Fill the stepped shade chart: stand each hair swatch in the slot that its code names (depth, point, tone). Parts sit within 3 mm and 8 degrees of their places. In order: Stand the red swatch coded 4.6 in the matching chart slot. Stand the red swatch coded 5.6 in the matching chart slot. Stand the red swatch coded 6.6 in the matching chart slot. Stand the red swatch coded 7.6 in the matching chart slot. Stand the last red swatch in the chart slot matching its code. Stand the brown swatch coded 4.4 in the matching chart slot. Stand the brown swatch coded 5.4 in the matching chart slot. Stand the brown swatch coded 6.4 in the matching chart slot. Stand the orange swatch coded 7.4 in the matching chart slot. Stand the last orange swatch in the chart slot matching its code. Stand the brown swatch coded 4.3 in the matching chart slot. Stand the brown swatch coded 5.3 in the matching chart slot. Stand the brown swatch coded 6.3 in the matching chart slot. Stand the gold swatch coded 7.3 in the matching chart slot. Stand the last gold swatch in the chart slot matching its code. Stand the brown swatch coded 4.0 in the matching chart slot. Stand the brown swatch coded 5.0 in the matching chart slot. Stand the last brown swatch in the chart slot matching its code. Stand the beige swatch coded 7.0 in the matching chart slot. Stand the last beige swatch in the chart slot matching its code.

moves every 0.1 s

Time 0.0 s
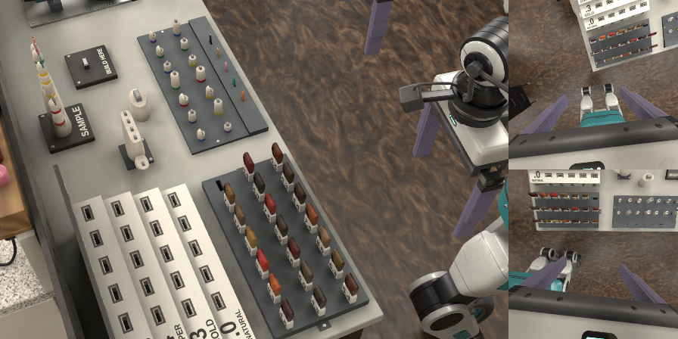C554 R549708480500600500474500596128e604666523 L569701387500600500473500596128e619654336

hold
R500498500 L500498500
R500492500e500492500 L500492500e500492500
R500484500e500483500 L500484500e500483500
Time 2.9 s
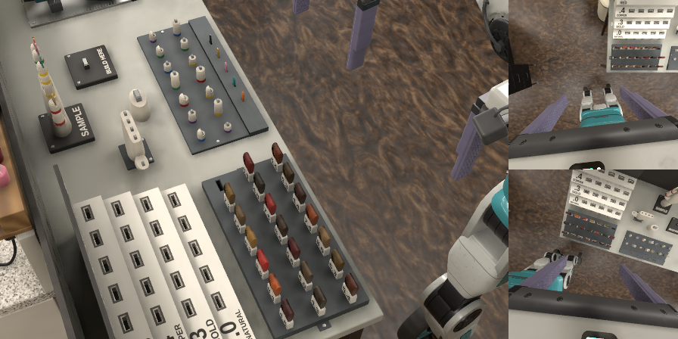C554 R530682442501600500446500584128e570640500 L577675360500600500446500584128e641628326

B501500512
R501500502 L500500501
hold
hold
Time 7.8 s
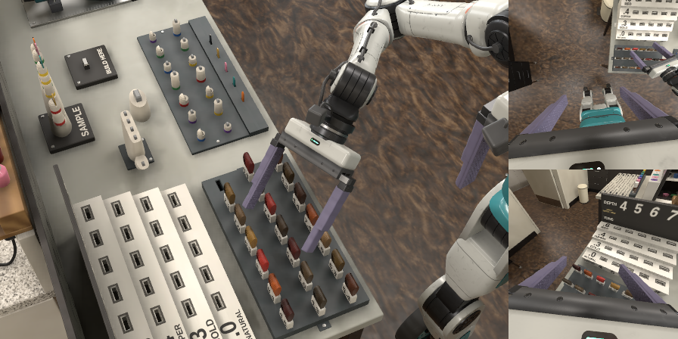C554 R514754404455569443432515572128e570729510 L578675359500600500444500583128e642628325

R501518522511510494500e499514488
R502516521510511494500e499513488
R502513520509510495500e499512488
R503510518508509496500e499511489
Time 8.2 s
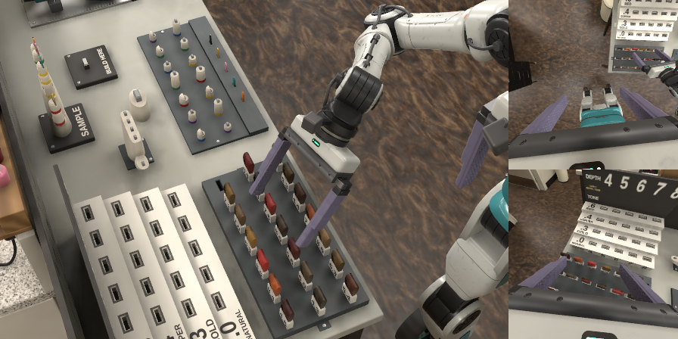C554 R515760414453579461445508583128e570735505 L578675359500600500444500583128e642628325

R503508517507509496500e499510490
R503506515506508497500e499508490
R504505513506507497500e498507492
R504504511505506498500e498506492
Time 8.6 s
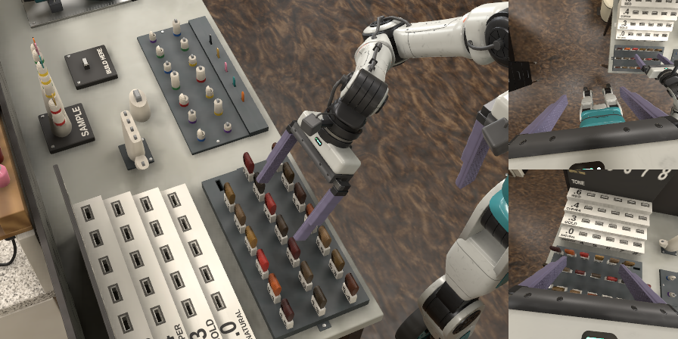C554 R516763420453585474455503589128e569739501 L578675359500600500444500583128e642628325

R503503509504505498500e499505494
R502502508503504498500e500504495
R502502506502503499500e500503496
R501501503501502499500e500502498
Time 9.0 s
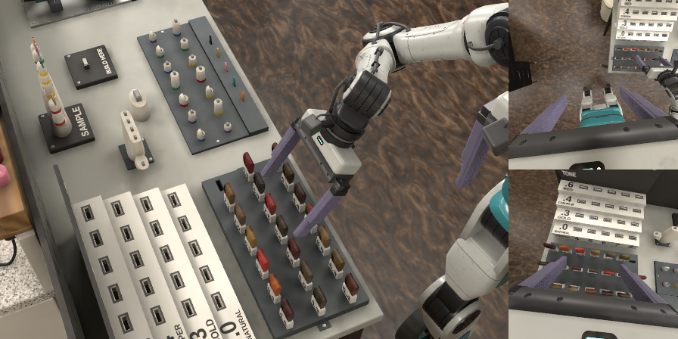C554 R517764423454586480460500592128e569741499 L578675359500600500444500583128e642628325

R500500501
hold
hold
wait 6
R501502491500500501460
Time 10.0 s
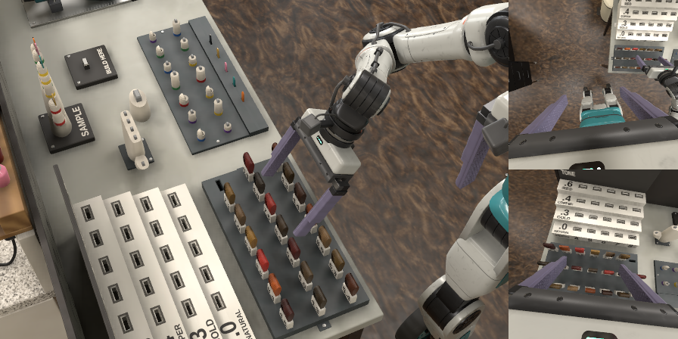C554 R517764423454587480461500592128e569741499 L578675359500600500444500583128e642628325

R501504481500500501460
R501506472500500500460
R501508465500500500460
R501511458500500501460
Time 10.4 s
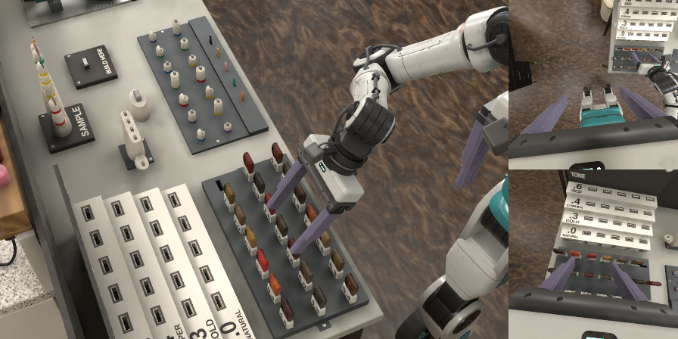C554 R518767409453586480461500592088e565745488 L578675359500600500444500583128e642628325

R502513454499500501460
R502515452499500501460
R502516454499499501461
R502514462499499501500
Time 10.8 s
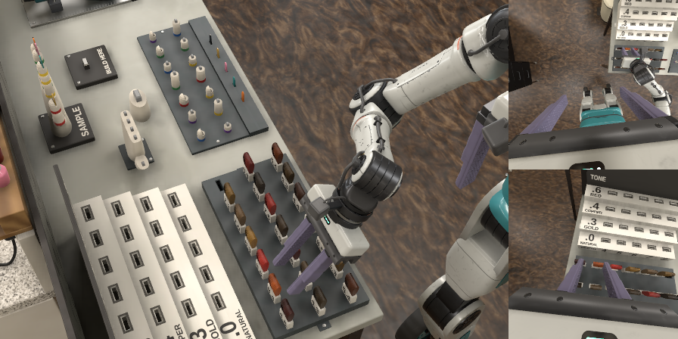C554 R518774388452585480460500592048e563751469 L578675359500600500444500583128e642628325

R501512471499500501500
R501508481
R501505488
hold
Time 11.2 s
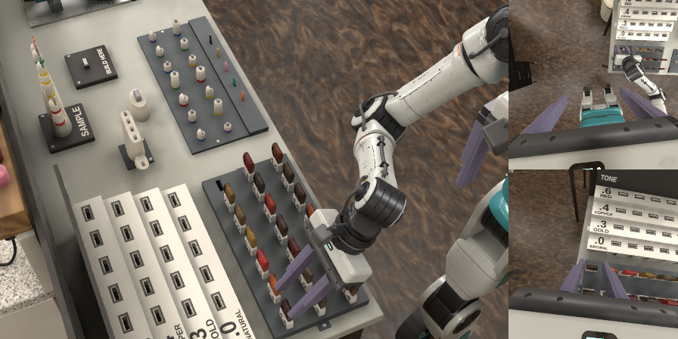C554 R519777381451585480461500592043e563752461 L578675359500600500444500583128e642628325

R500501499
hold
hold
R500512500
R500524500499500501500
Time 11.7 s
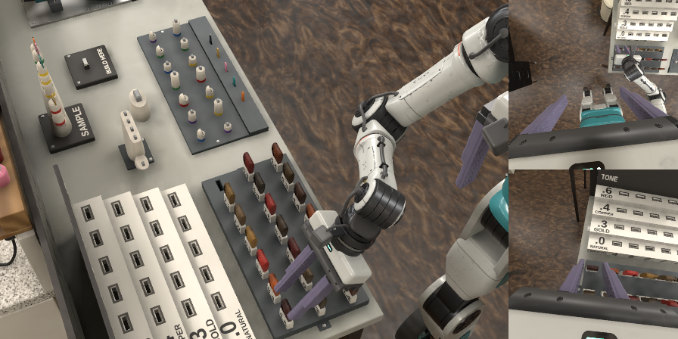C554 R519779381452585479461500592043e564753462 L578675359500600500444500583128e642628325

R500530500
R500530500500500501500
R500523500
R501515500500499501460
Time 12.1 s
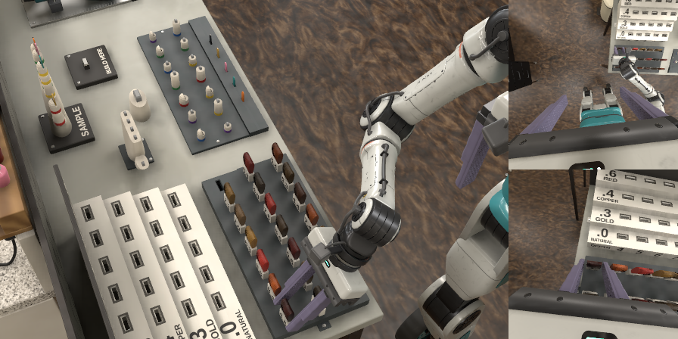C554 R519791381450584479461500592043e568755465 L578675359500600500444500583128e642628325

R500508500499499501460
R500503500499500500460
R500501500500501500466
hold
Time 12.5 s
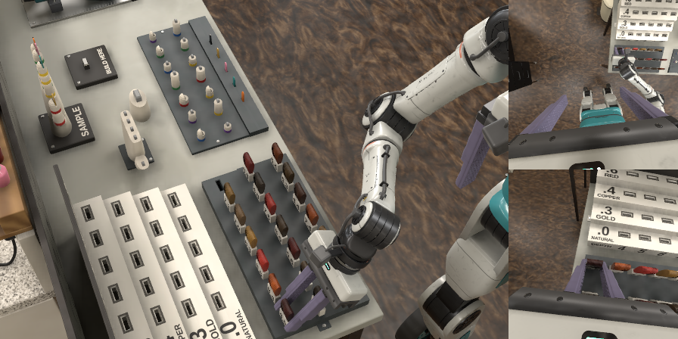C554 R519793381449584478461500592033e569756466 L578675359500600500444500583128e642628325

hold
hold
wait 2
R500492500
R498483499
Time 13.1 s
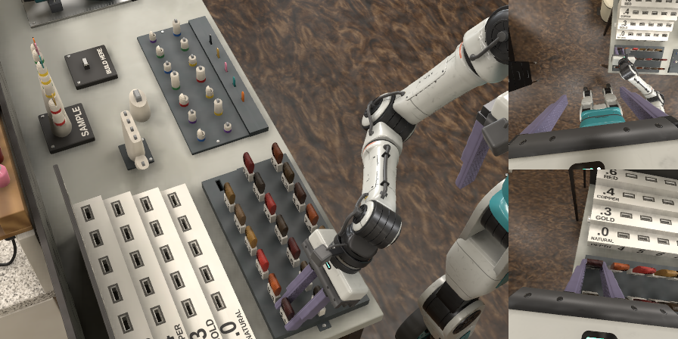C554 R519791381449584478461500592033e569756466 L578675359500600500444500583128e642628325

R488477495
R477477491
R465480491e478486484
R457482491
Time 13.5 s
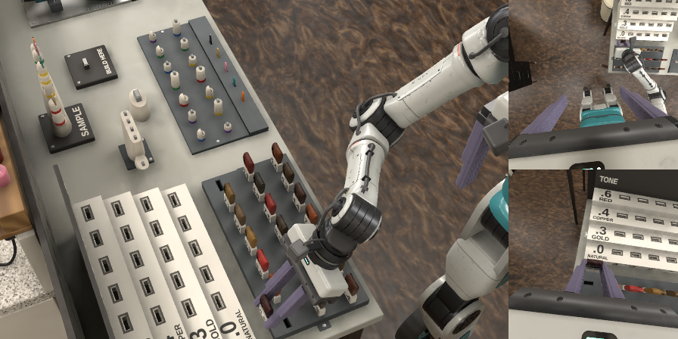C554 R507782377450584479461500592033e562752460 L578675359500600500444500583128e642628325

R453483493
R453484495
R453485496
R452486496
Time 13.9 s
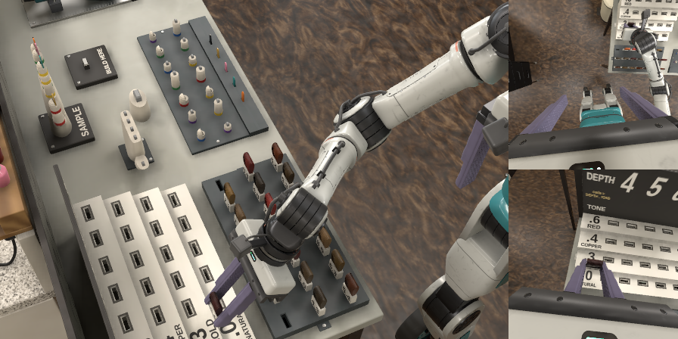C554 R485775375450584479461500592033e553744453 L578675359500600500444500583128e642628326

R452487496
R452487496
R452488497
R453490497
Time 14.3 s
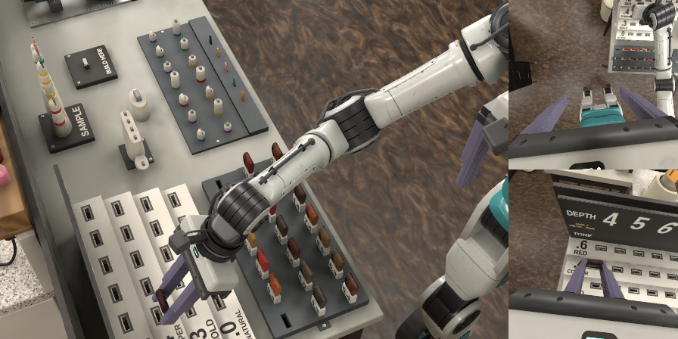C554 R464770373450584479461500592033e546733444 L578675359500600500444500583128e642628326

R458494496
R465498496
R475501497
R485503498
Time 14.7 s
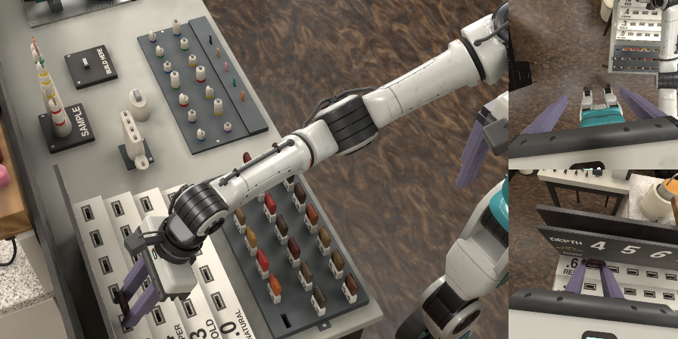C554 R450769372450584479461500592033e542721434 L578675359500600500444500583128e642628326

R493503500500500500500
hold
hold
hold
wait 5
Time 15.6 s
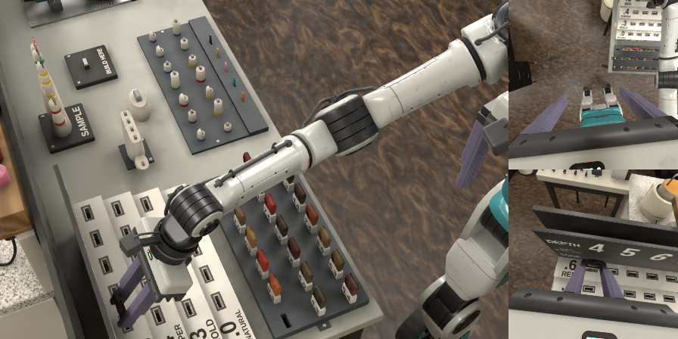C554 R449770372450584478461500592033e542720433 L578675359500600500444500583128e642628325

R500507500
R500514499
R500515499
R500511500
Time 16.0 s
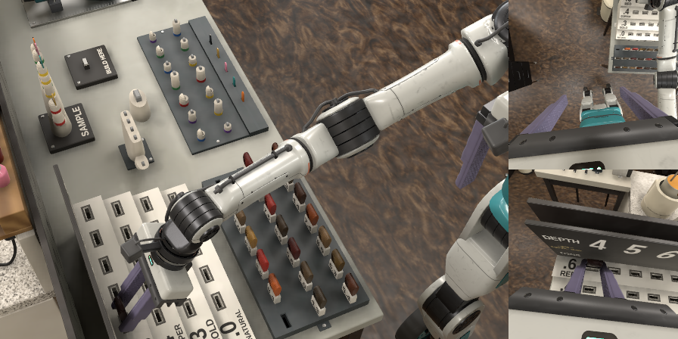C554 R449774372450584479461500592033e542721432 L578675359500600500444500583128e642628325

R500508500
R500504500
R500502500
hold
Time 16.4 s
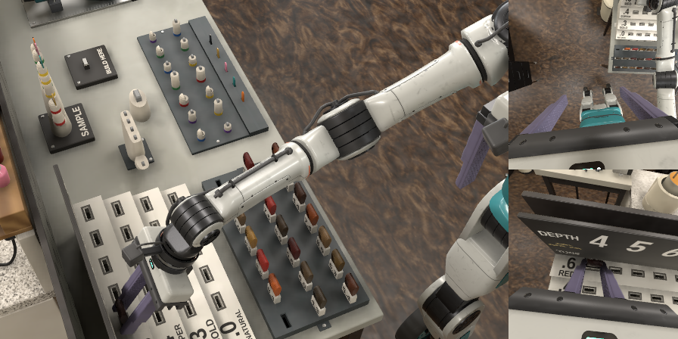C554 R449776372450584478461500592033e543721432 L578675359500600500444500583128e642628325

hold
hold
R500500500500500500510
hold
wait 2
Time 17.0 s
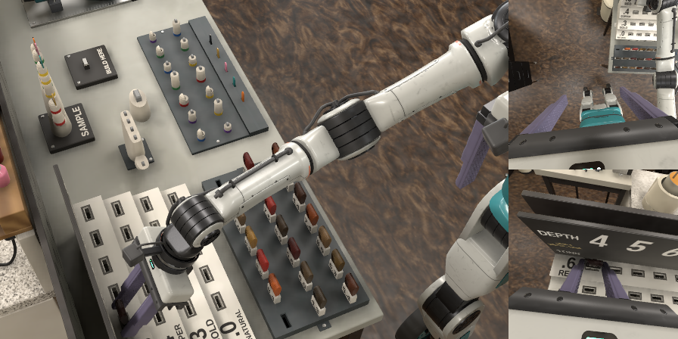C554 R449777372450584479461500592043e543721432 L578675359500600500444500583128e642628325

R501499500
R508494503
R516488507
R526487514
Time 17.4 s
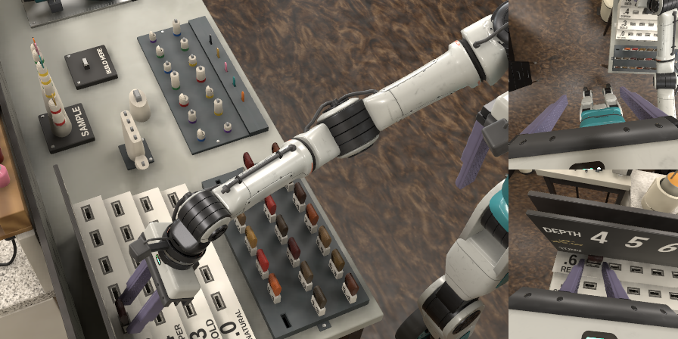C554 R453774373450584478461500592043e543726437 L578675359500600500444500583128e642628325

R534489518e505523537
R541494522
R546498525
R547501526
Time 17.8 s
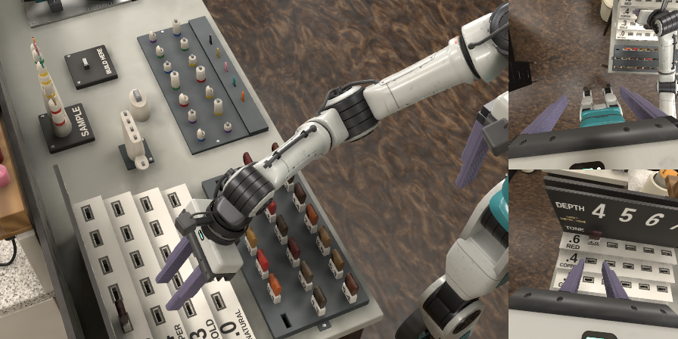C554 R470770383449583478461500592043e547737455 L578675359500600500444500583128e642628325

R546503526501500498500
R546505527
R546505526
R546505526
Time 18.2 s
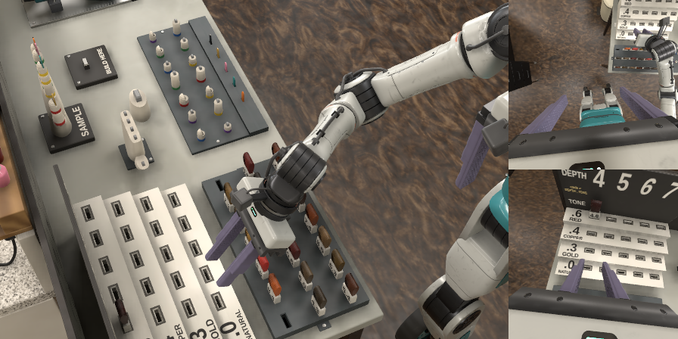C554 R491771394450584479461500592043e555744471 L578675359500600500444500583128e642628325

R547505526
R546506527
R545507526
R539508523e518499530
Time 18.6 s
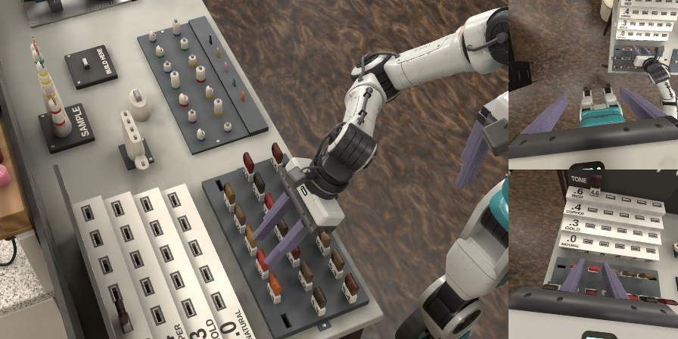C554 R511774406450584479460500592043e565747486 L578675359500600500444500583128e642628325

R532508518e515497525
R523508512
R514506508
R506504504501500499500
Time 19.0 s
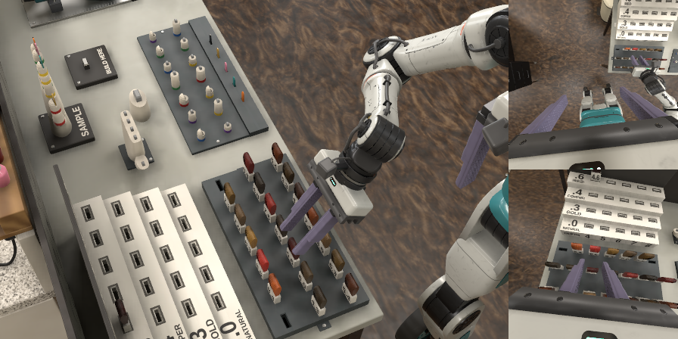C554 R522777412450584479461500592043e571746495 L578675359500600500444500583128e642628325

R502502501
hold
hold
R500512500
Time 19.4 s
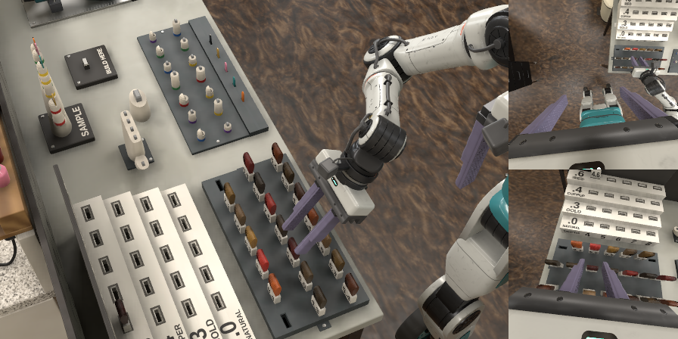C554 R523777412451585479461500592043e571746495 L578675359500600500444500583128e642628325

R500525500
R500530500
R500529500
R500523500
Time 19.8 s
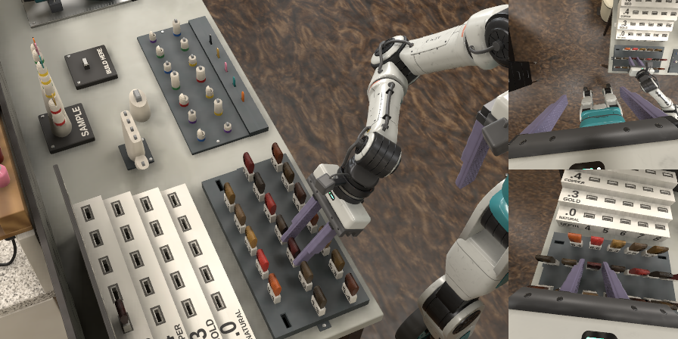C554 R523789412451585479461500592043e576747496 L578675359500600500444500583128e642628325

R500515500500500500460
R500507500500500500460
R500503500499500500460
hold
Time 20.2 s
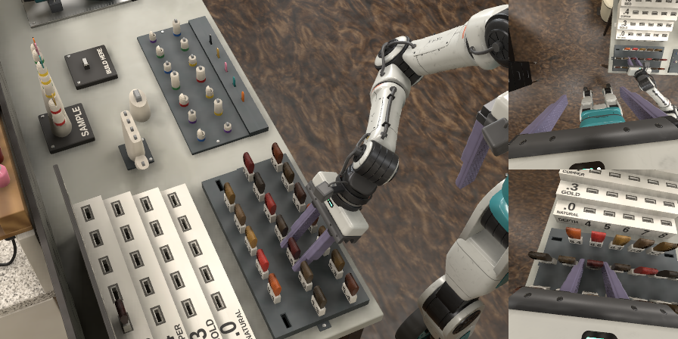C554 R523793412451585479461500592043e577748497 L578675359500600500444500583128e642628325

hold
R500500500500500500490
R500500500500500500490
R500500500500500500490
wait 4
R500491500
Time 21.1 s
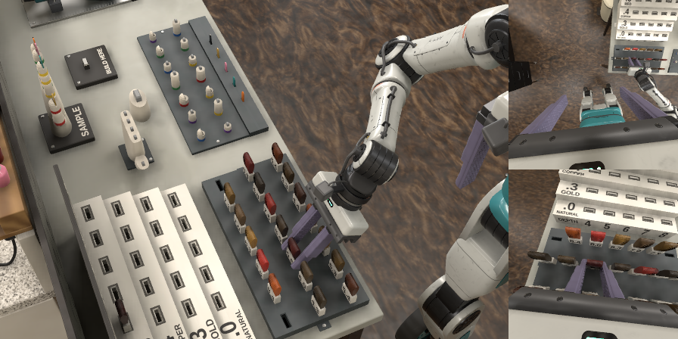C554 R523793412451585479461500592033e578748497 L578675359500600500444500583128e642628325

R499482500
R494474498
R488468495
R480464492
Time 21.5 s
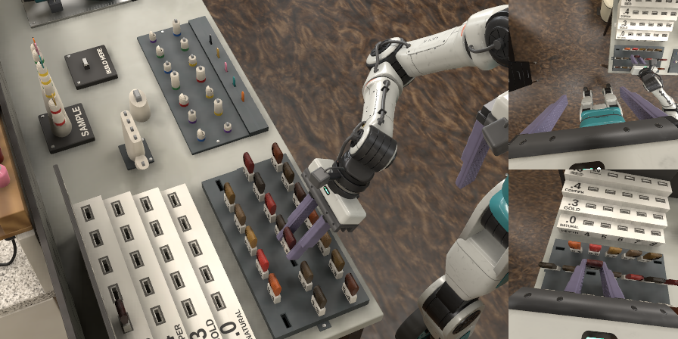C554 R519781410451585479461500592033e573747494 L578675359500600500444500583128e642628325

R473464490
R466470488
R460478487
R456484487
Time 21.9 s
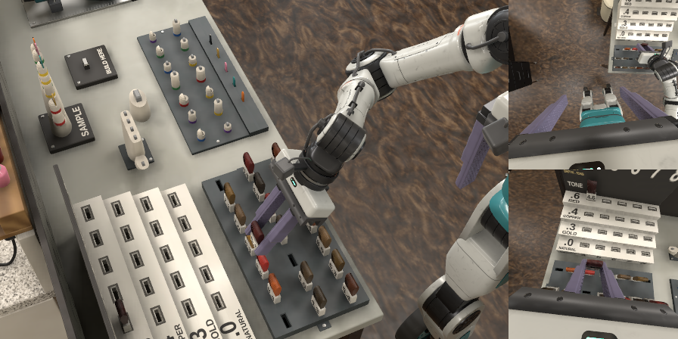C554 R503768405452585479461500592033e561744484 L578675359500600500444500583128e642628325

R455488487
R454491488
R453492488
R453495487
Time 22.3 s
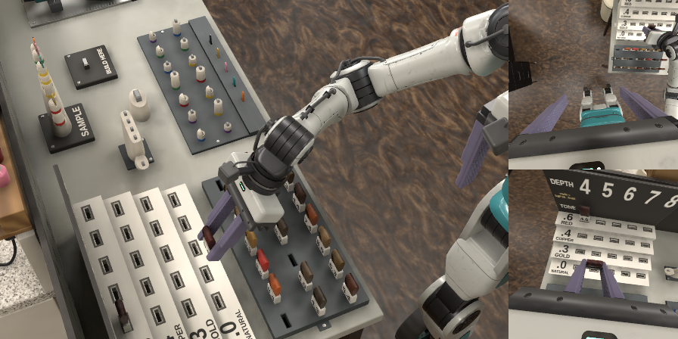C554 R482764399452585479461500592033e552739473 L578675359500600500444500583128e642628325

R453498486
R453501485500500501500
R454504484
R455508484
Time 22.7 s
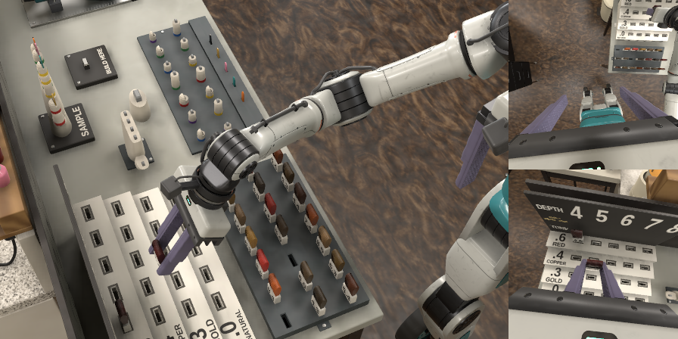C554 R461765392452585479460501592033e545733459 L578675359500600500444500583128e642628325

R456510484
R461511486
R468511488
R478510491
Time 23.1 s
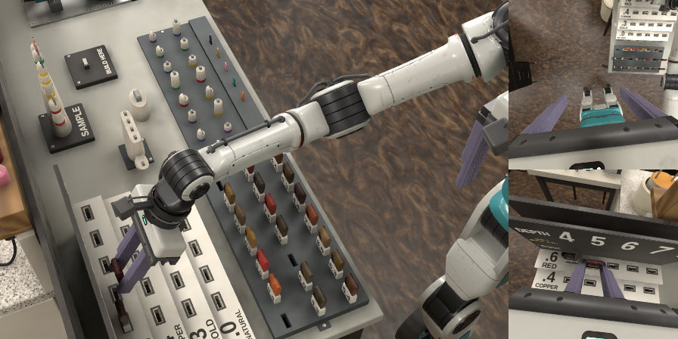C554 R446770386452585479460501592033e540723444 L578675359500600500444500583128e642628325

R487507495
R493504498
hold
hold
hold
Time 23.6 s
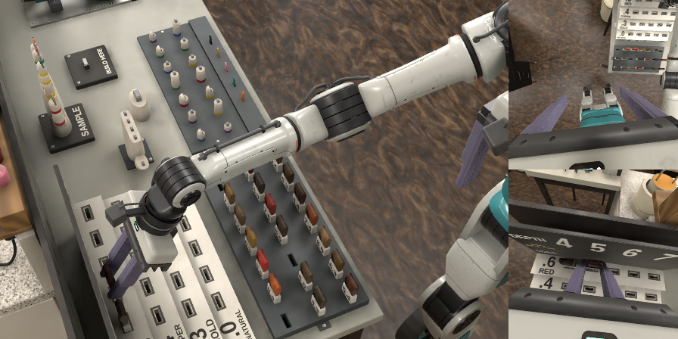C554 R443771385451585479460500592033e540719440 L578675359500600500444500583128e642628325

hold
hold
R500501501
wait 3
R500504500
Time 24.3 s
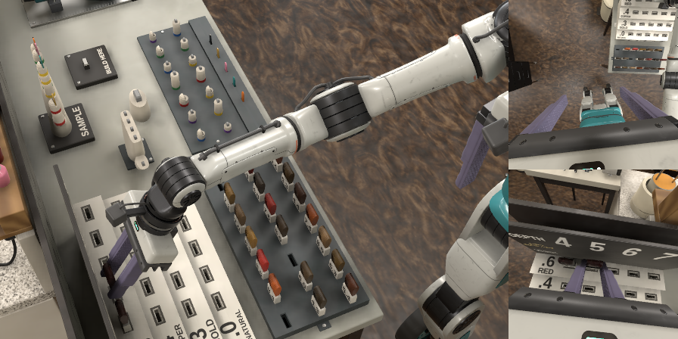C554 R443771386451585479460500592033e540720440 L578675359500600500444500583128e642628325

R500509500
R500512500
R500511500
R500508500
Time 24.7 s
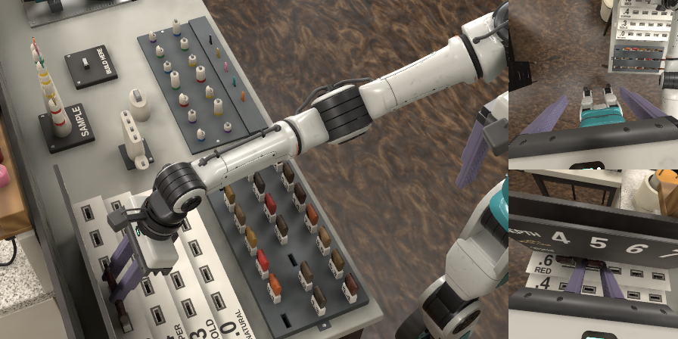C554 R443776386451585479460500592033e540721439 L578675359500600500444500583128e642628325

R500504500
hold
hold
R500501500500500500510
hold
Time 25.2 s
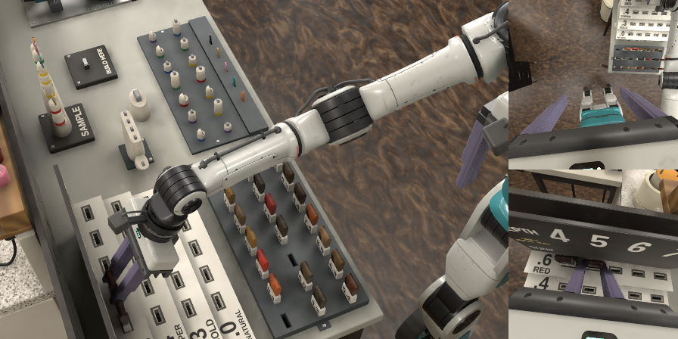C554 R443777386451585479460500592033e540721439 L578675359500600500444500583128e642628325

hold
hold
hold
hold
R504496502
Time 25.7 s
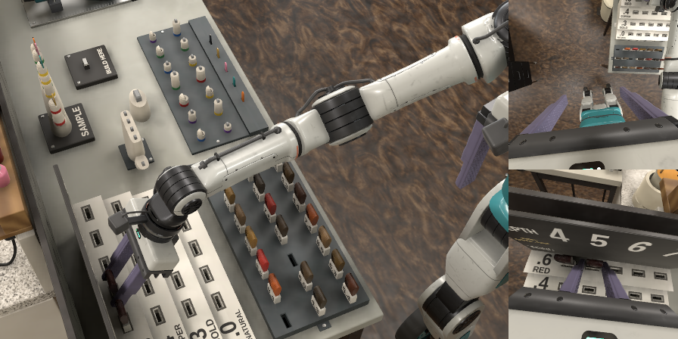C554 R443777386451585479460500592043e540721439 L578675359500600500444500583128e642628325

R510490505
R517486510
R524482515
R529482521e505516539
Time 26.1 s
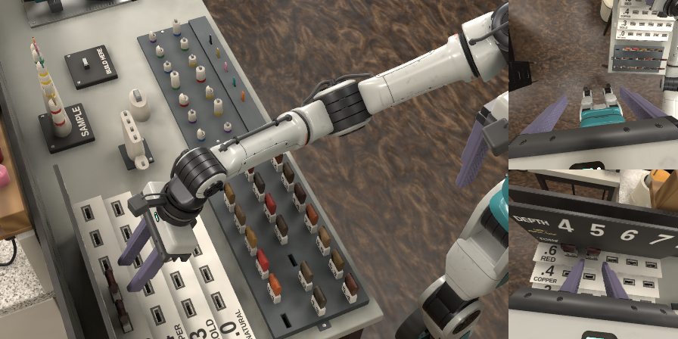C554 R452770391451584479460500592043e542728449 L578675359500600500444500583128e642628325

R532484528
R533489533
R532495537
R529500539
